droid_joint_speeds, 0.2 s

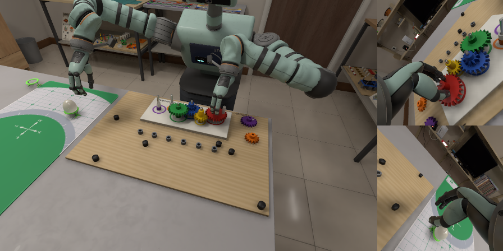R joints 143 95 -104 107 -114 74 -155, 634 -315 125, 0 0 -100, 100 -1 0, 28, tips 13 19 105, 20 60 105, 5 60 105. L joints 102 60 -51 133 111 -130 133, 520 99 67, 0 0 -100, -100 4 0, 24, tips 12 -21 105, 21 -57 105, 5 -58 105. Torso joints 37. Base. Camera 1075 151 482, -71 -19 -67, -29 96 3

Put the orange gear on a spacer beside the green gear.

[0.00, 0.00, 0.00, 0.00, 0.00, 0.00, 0.00, 0.64, 0.000, 0.000, 0.000, 0.000, 0.000, 0.000, 0.000, 0.000, 0.000, 0.00, 0.00, 0.00, 0.00, 0.00, 0.00, 0.00, 0.63, 0.000, 0.000, 0.000, 0.000, 0.000, 0.000, 0.000, 0.007, 0.000, 0.000, 0.000, 0.000, 0.00]
